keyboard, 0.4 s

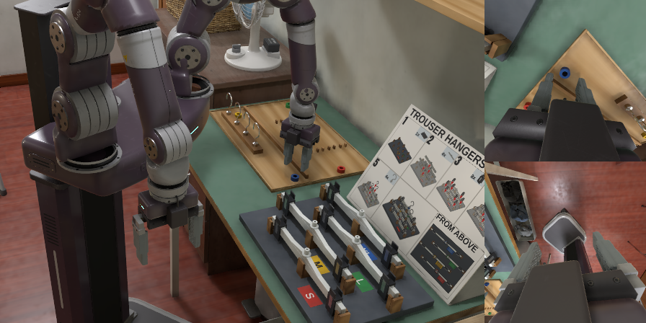R -94 720 839, 0 100 0, -86 0 -52, 94. L 198 866 1383, 0 100 0, -82 0 58, 42. Base. Camera 931, 3 53 85, 100 -6 0

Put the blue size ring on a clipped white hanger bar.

L> d2 f5 e1
